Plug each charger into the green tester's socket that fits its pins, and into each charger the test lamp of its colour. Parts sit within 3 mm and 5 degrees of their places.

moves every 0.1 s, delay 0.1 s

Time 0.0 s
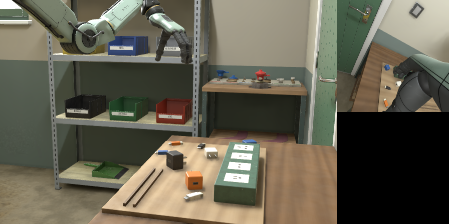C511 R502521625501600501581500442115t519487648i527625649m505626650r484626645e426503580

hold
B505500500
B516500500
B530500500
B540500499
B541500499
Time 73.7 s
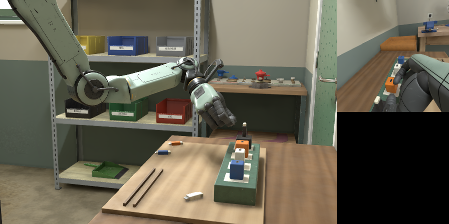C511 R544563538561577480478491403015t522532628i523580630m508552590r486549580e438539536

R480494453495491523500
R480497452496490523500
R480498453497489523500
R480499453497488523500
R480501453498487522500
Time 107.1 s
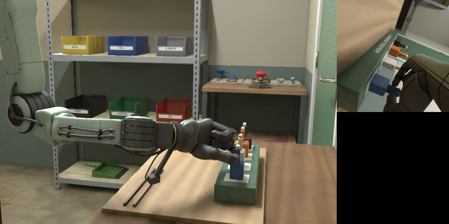C511 R541569482595527483520494598012t523534629i524575630m508554577r486551568e410548507

R499499500m500500507r500499507
R495497501t500498500i499505500m500500506r500499506
R489493502t500493501i499508500r500499505
R479486504t499490503i499510502
R470479506t497490508i498509507
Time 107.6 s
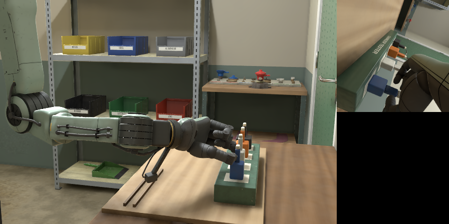C511 R538567482595527482520494598021t522528629i522584630m508552589r487549578e408549508

R465473508t496494507i498508509
R465469509
R470472507t498498502
R477477506
R487487503t501499501
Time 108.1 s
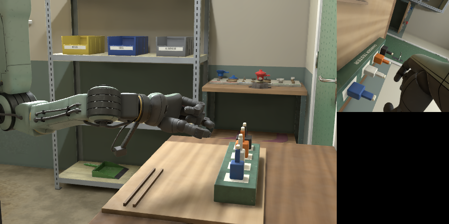C511 R519552486595527482520494598038t518517638i520596640m508552589r486548579e393549518

hold
Rt502500500
Rt501500500
hold
hold
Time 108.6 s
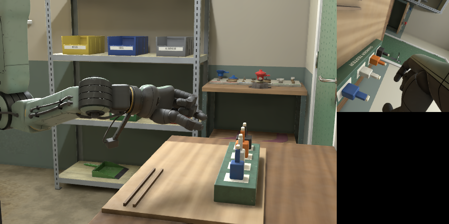C511 R517550487595527482520494598038t520517638i520596640m508552589r486548579e393549519

hold
hold
hold
hold
hold
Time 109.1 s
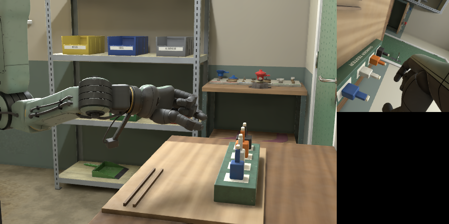C511 R517550487595527483520494598038t520517639i520596640m508552589r486548579e393549519

hold
hold
hold
hold
hold
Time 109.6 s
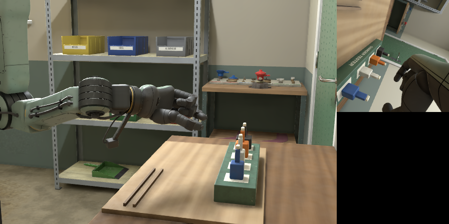C511 R517550487595527483520494598038t520517639i520596640m508552589r486548579e393549519

done
